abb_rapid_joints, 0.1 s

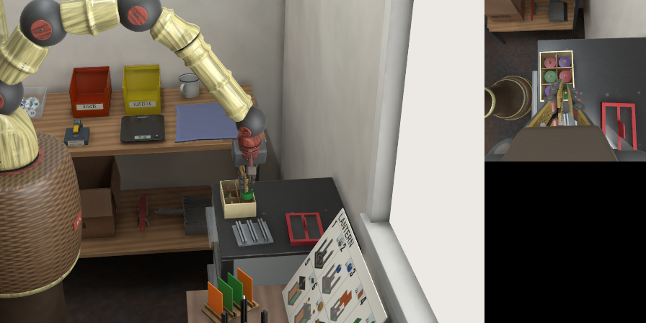R joints -11 38 34 72 36 42 -121, 638 236 100, -9 38 -92, 97 24 1, 8. Torso joints 414. Camera 864 -1671 1255, -11 86 -49, 99 12 0
MoveAbsJ [-11.4,38.1,33.9,72.3,36.2,42.0,-121.4], vmax, fine, tool0;
g_MoveTo 8.2;
Set_torso [414.4];

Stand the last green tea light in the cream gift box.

MoveAbsJ [-11.4,38.9,34.1,71.8,36.5,41.6,-121.7], vmax, fine, tool0;
g_MoveTo 8.4;
